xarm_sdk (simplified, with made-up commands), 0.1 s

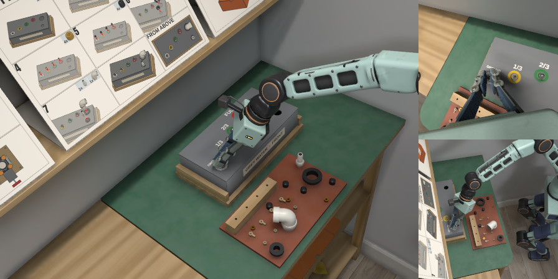R 612 338 920, 30 45 -84, 83 -55 0, 10. Base. Camera -160 704 1871, 64 -28 -71, -49 -87 -10
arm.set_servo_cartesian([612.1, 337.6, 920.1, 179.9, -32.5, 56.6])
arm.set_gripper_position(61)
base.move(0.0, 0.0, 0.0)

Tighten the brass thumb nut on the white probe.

arm.set_servo_cartesian([612.1, 337.6, 913.2, 180.0, -32.0, 42.0])
arm.set_gripper_position(1)
base.move(-0.1, 0.0, 0.0)
